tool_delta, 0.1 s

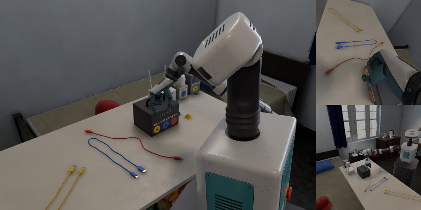R 12 621 1013, 10 95 -28, -99 8 -10, 25, tips 15 19 125, 15 74 126, 6 44 74, -10 40 66, -21 39 60. Base. Camera 767, 0 51 86, 100 1 0

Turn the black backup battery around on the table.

R475507473490512535499t500500500i500500500m500500500r500500500l500500499 B500500500
